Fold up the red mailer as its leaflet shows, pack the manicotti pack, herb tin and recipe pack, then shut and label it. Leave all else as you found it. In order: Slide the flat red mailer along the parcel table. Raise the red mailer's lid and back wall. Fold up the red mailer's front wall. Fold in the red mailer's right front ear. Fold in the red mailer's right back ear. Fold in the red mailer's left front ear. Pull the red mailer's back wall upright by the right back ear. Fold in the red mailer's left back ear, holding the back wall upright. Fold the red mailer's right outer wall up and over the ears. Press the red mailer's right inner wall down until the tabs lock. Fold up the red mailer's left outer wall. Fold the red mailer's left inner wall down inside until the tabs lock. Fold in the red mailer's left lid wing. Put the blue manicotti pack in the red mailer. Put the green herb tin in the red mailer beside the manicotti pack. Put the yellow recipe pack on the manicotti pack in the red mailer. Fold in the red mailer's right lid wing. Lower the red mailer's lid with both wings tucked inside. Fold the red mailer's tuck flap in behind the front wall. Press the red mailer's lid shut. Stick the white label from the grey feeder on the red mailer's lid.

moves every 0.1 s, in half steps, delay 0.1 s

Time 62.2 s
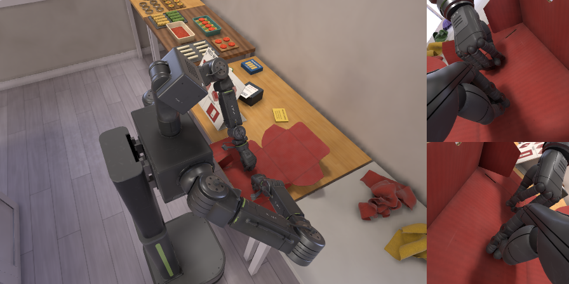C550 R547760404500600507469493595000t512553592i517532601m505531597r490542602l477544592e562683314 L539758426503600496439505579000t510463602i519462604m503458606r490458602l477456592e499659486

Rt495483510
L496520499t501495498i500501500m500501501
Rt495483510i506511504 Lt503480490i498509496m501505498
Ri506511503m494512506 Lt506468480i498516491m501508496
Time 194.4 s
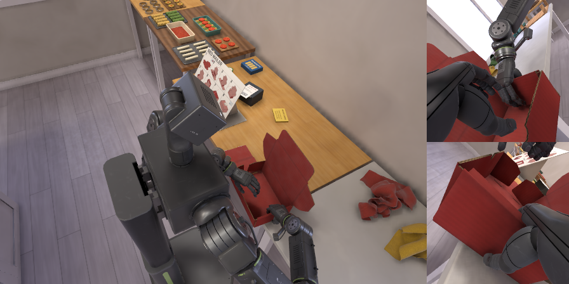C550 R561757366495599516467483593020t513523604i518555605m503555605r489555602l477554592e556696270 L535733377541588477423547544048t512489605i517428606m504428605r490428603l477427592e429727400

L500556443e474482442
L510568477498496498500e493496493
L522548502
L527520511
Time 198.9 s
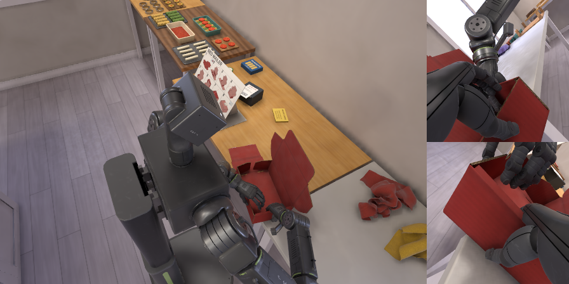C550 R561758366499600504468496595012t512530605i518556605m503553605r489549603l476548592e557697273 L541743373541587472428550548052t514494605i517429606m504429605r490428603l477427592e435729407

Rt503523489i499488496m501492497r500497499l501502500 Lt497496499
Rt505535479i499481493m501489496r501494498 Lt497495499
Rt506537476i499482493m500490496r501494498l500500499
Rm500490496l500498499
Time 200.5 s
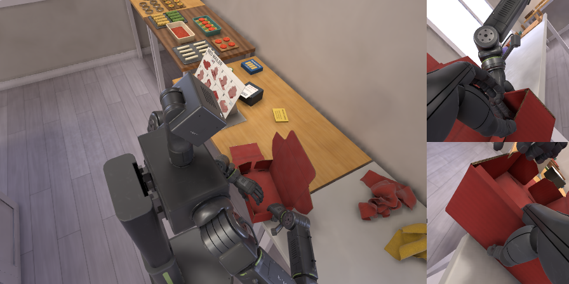C550 R561758366499600504468496595003t513534604i515550604m503549604r490547602l477548591e557697273 L539732377538588473429547552040t513486604i517434606m504433605r490432603l477431592e440730413

L519496619517526519500t500503500i501500500m500501500
L519496619517526519500i500499500e567462646
L520496617519526518500e562438663
L522498618522530516500i500499500e561414669
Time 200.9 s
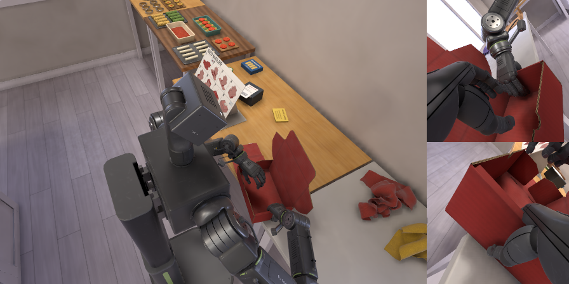C550 R561758366499600503468496595003t513534604i515550604m503549604r489548602l477548591e557696273 L542732397524594477434533567040t513487604i518434605m504434605r490432603l477431592e452724437

L524502614526534513500e561404649
L528504605528538511500e564404619
L529508597531540508500e565412589
L529518586532542506500e564422564
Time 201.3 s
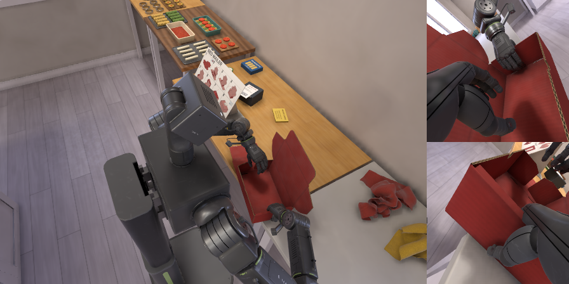C550 R561758366499600503468497595003t513533604i515550604m503549604r489547602l477548591e557697273 L546732416512599489448516584041t513488604i518434605m504434605r490432603l477431592e463708460

L525528576530542505500e559434545
L517524552522530504500e542458526
Re504498503 Le523480510
Rt504535478i502484493r501495498
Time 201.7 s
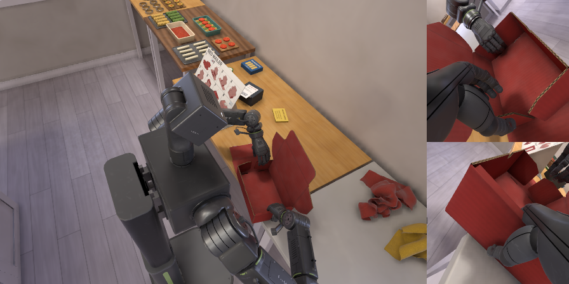C550 R561758366499600503468497595003t513533604i515550604m503549604r489547602l477548591e558696273 L551736429508600502467501594041t513488604i518434605m504434605r490432603l477431592e470700466

hold
hold
Ri497487494
hold
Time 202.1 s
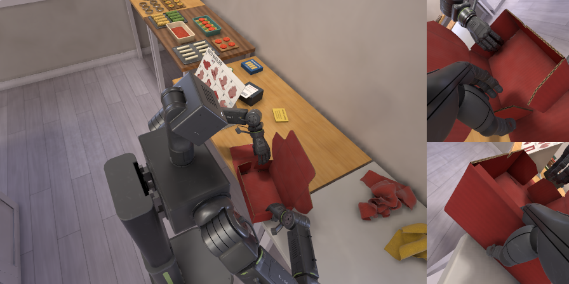C550 R561758366499600503468497595003t514533604i522549604m503548604r489547602l477548591e558696273 L551737430508600503468500595041t513488604i518434605m504434605r490432603l477431592e470700466

hold
L498500498
hold
Ri497486493m501491495
hold
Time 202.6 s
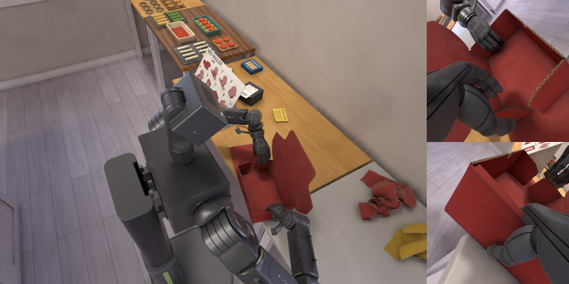C550 R561758366499600503468497595003t513533604i519550604m503548604r489547602l477548591e558696273 L551737429508600503468500595041t513488604i518434605m504434605r490432603l477431592e470700466

hold
L500520500500502500500t500497500i500502500m500501500r500503500l500503500e504496501
L502542500t501485498i500508499m500504499e506496501
Ri501485493 L504558501500504500500t500496500i500502500m500501500e509502497
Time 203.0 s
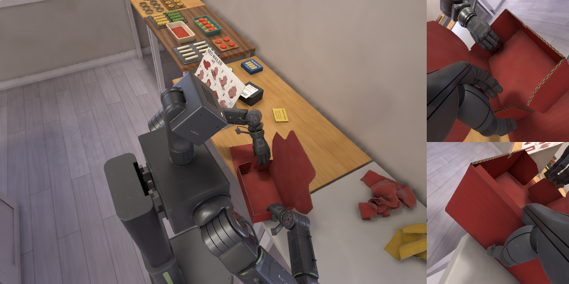C550 R561758366499600503468497595003t513533604i516550603m504549604r489547602l477548591e558696273 L551738429508600503468500595039t513486604i518435605m504434605r490434603l477433592e471699466

L504562501500504500500t501485497i500508499m500505499
L504562499500506500500t499506501i500498501m500500501
L504560499i500498500
L502540498
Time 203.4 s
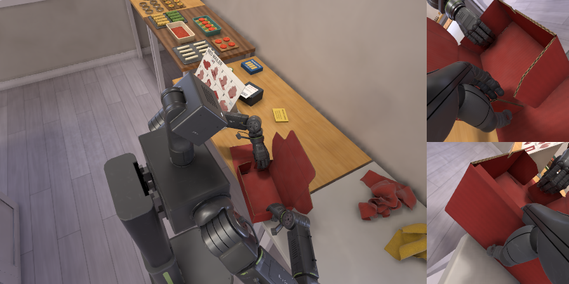C550 R561758366499600503468497595003t513533604i518550604m504548604r489547602l477548591e558696273 L552749429508600502471500596027t513478604i518439605m504437605r490435603l477434592e472702464

L500520500
hold
Lt500497500i500503500m500503500r500503500l500503500
Lt500495500i500505500m500506500r500506500l500505500
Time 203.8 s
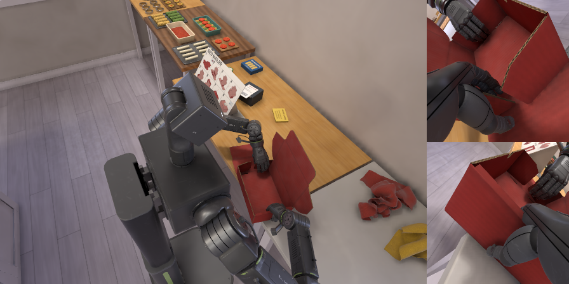C550 R561758366499600503468497595003t513533604i518550604m504548604r489547602l477548591e558696273 L552753429508600503471500596035t512485605i518437605m504436606r490435603l477434592e472703463

Lt500495500l500505500
Lt500495500i500505500m500506500r500506500l500505500
Lt500496500i500505500m500506500r500506500l500505500
Lt500496500m500506500r500506500l500505500
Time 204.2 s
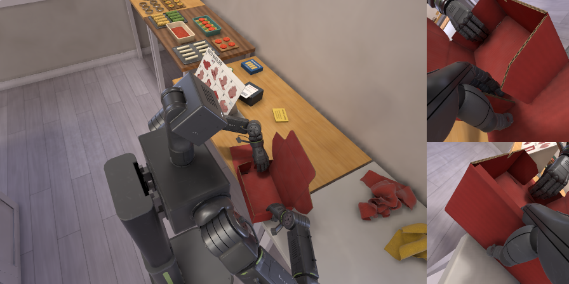C550 R561758366499600503468497595003t513533604i518550604m504548604r489547602l477548591e558696273 L552753429508600503471500596023t512479605i518443605m504443606r490442603l477440592e472703463

Lt500496500i500505500m500506500r500506500l500505500
Lt500496500i500505500m500506500r500506500l500505500
Lt500495500i500505500m500506500r500506499l500505500
Lt500495500i500505500m500506499r500506499l500505500
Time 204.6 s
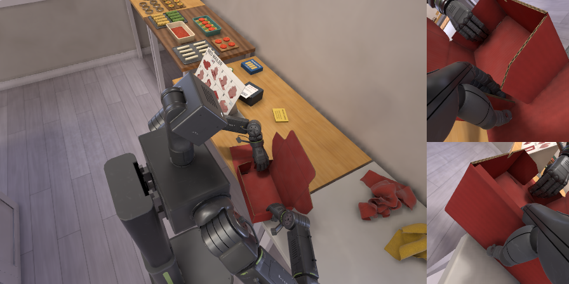C550 R561758366499600503468497595003t513533604i518550604m504548604r489547602l477548591e558696273 L552753429508600503471500596012t512474605i518449605m504451606r490450603l477446592e472703463

Lt500495500i500505500m500506499r500506500l500505500
Lt500499500i500505500r499500500l500505500
Li500505500m500503500l500499500
Lt501490497i500504499m500501499r500503499l500501500
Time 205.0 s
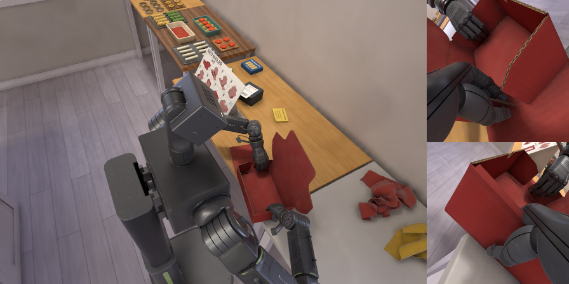C550 R561758366499600503468497595003t513533604i518550604m504548604r489547602l477548591e558696273 L552753429508600503472500596005t512473605i518454606m504456605r489453603l477451592e472703463

Lt503474490i499510495m500505497r501504499l500502499
Lt505463479i499516490m501509494r501505498
Lt506462476i499516490m501513492r501508496l500504499
Lt506464477i499517490m501514492
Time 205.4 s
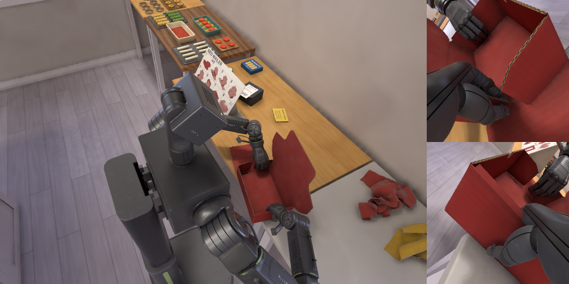C550 R561758366499600503468497595003t513533604i519550604m504548604r489547602l477548591e558696273 L552753429508600503472500596000t512467604i517458604m505456605r489452603l477450592e472703463

Ll501504499
Ll501504499
Rm500490495r501494497
hold
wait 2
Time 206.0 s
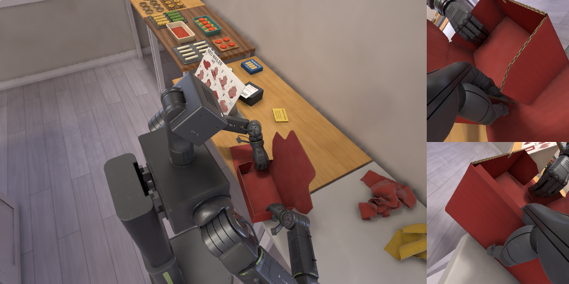C550 R561758366499600503468496595003t513533604i519550604m503548604r489547602l477548591e558696273 L552753429508600502472500596000t511467604i517459603m502456605r489453602l476451592e472703463

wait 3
L498504502
L498508502
L496512499
L496514499
L496514499
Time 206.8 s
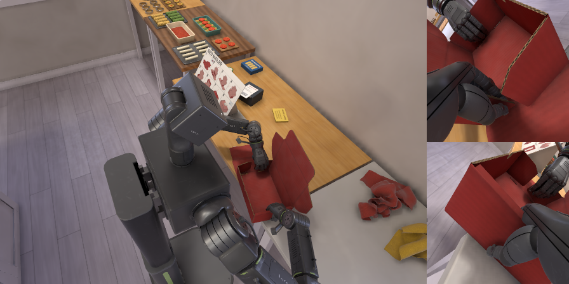C550 R561758366499600503468497595003t513533604i519550604m503548604r489547602l477548591e558696274 L552755429508600502472500596000t512467604i517459604m502456605r489453602l476452592e472703463

L496516499t507465478i499516491m503515491
L496518499
L498520500
L498516502
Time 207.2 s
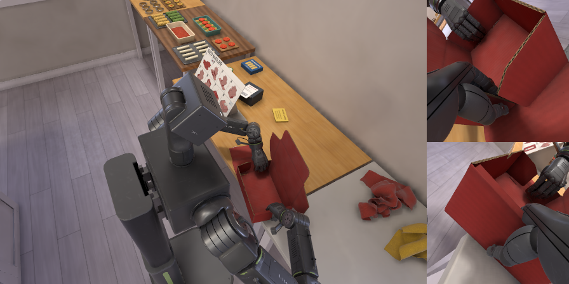C550 R561758366499600502468498595003t513533604i519550604m503548604r489547602l477548591e558696274 L552756428509600502472500596000t512467604i517458604m503456605r489454601l477453591e472704462

Lm502514492r501505498
hold
hold
R498510498506502501500t503532481i498487494
R498514498t502530483i498488495m501491496
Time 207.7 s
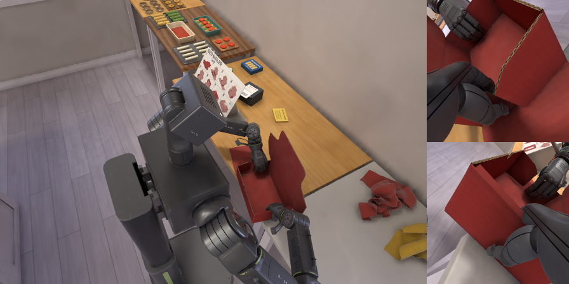C550 R561758366499600503468497595003t513533604i518550604m503548604r489547602l477548591e558696274 L551757428509600503472500596000t512467604i517459604m502456604r489454601l477453591e472704462

R498516498508504501500t502528485i499489496m500492496r501495498
R498520498509504504500i500490496
R498524498509506504500t504529484m500494497r501497499
R499528496509506504500
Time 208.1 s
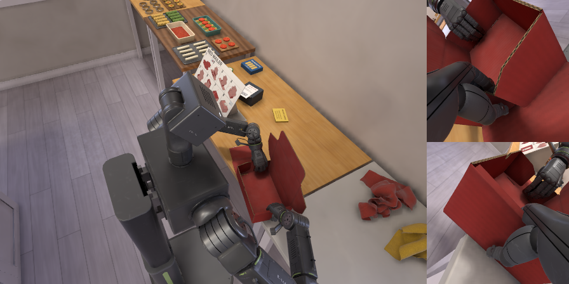C550 R561758367499600505470495595004t513532604i517548603m503547604r490547602l477548591e558696273 L551757428509600503472500596000t512467604i517458604m502456605r489454601l477453591e472704462

Rt504529485m501495498
Ri500492497 Ll499502500
hold
hold
R499528496509500504500t503525488i500494498m500496498r500498499l501501501
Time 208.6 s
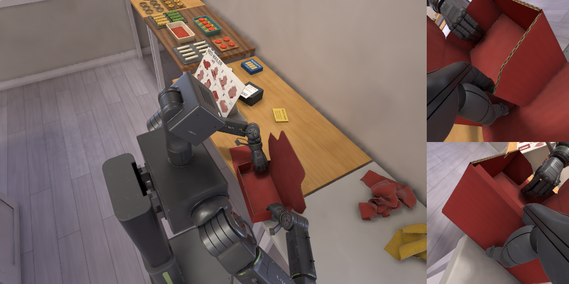C550 R561758367499600505471495596004t513531604i517548603m504547604r490547602l476548591e557696273 L551757428509600503472500596000t512467604i517458604m502456605r489454601l477453592e472704462

R499530496511500506500t502522490i500496499m500497499 Lr501504498l500504499
R499530494513500506500t502521491i500497499
R499532494t502520492i500498499m500498499r500499500
R499532494513502506500t501519493
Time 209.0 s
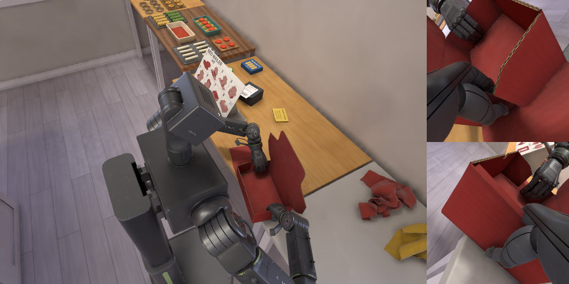C550 R561758367499600508471492595005t513530604i518548603m504547604r490546601l477549592e557696272 L551757428509600503472500596000t512467604i517459604m502456605r490454601l476453592e472704462

R499534492513502506500t501518493i500499499m500499499
R504502499500500500500i500499500 L504502499500500500500
hold
hold
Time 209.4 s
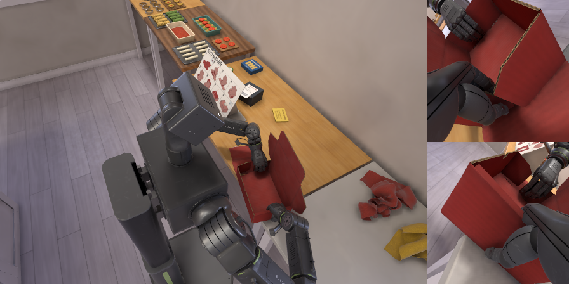C550 R562758367500600505471495596005t514531604i518549604m504548604r490547602l477549592e558696273 L552757428510599503473500596000t512467604i517458604m502457604r490454601l477454592e472704462

Rt501516494
hold
Lt505467480i499515492m502513492r500502499
R498502498511502504500 L498506502t504473486i499511494m502511494r500501500
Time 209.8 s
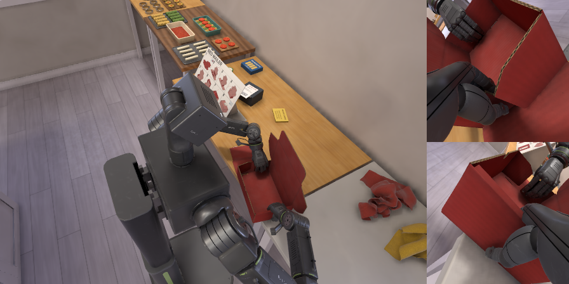C550 R562758367500600506471494596005t514531604i518549604m504548604r490547602l477549592e558696273 L552757428510599503473500596000t512467604i517458604m503457604r490454601l477454592e472704462

R498500498519504507500 L497510504t503478490i499509496m502510495
R497498495527506511500t501516494 Lt503481492i498507497m501508496r500501500
R497500495528506511500i500499499m500499500 Lt502483493i496506497
R497506495523506508500r500499500 L498510502t502485494m497506497r500501500
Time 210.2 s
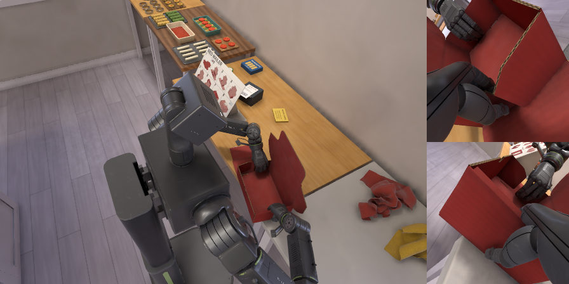C550 R562757367496599516474484595007t513529605i518548604m504548604r490547602l477549592e556696270 L552757428510599503473500596000t512468604i517458604m505457605r489454601l477454592e472704462

R496516497515504505500 Lt502486495i500506498m499507497
R496522497 Lt503486495i500505498l501503499
R496526497r500500499 Lt503487495i500504498
R496528497
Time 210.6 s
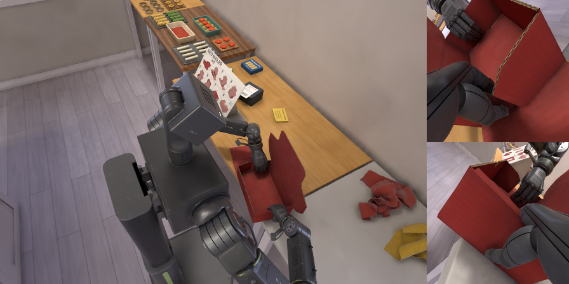C550 R561757367495598521474479594007t513528605i518548603m504548604r490547602l477550592e555696269 L552757428510599503473500596000t511469604i517458604m504457605r489454602l476454592e472704462

Lt503487496i500503499l501502499
Rr500499500
R502502500500500500500 L502500500500500500500
hold
R502502500r500498499 L502502500l501501500
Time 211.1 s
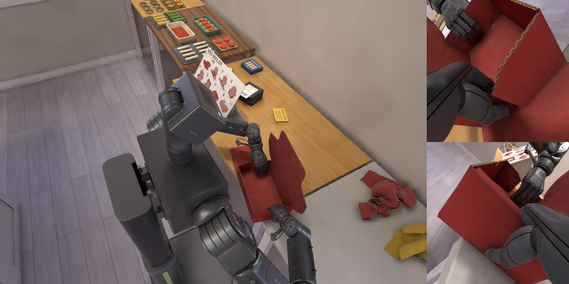C550 R562757367496598519473481594007t513529605i518549603m504548604r490547602l477550592e556696270 L552757428510599503473500596000t512469604i517458604m504457605r489454602l477453591e472704462

hold
Rt500517494l500499500
R498504500r500499500
R498514500504504503500t500516494 L496506501t503489496
R496524497i499500500 L494510501t503490497m500506497
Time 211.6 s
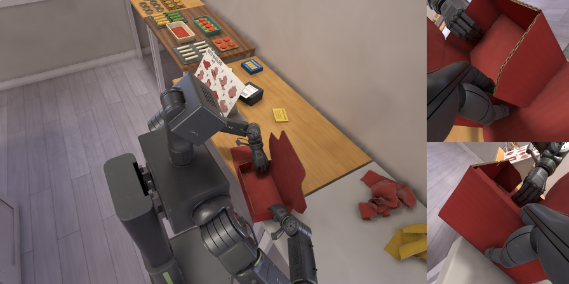C550 R562757367496598519473480594007t513529605i518549603m504548604r489547602l477550592e555696269 L552757428510599503473500596000t512468604i517458604m504457605r489454602l477453592e472704462

R494534497505506505500t500515495
R494542497 Li500503499l501502499
R494542497503506505500t501515495
R502500500500500500500 L502500500500500500500
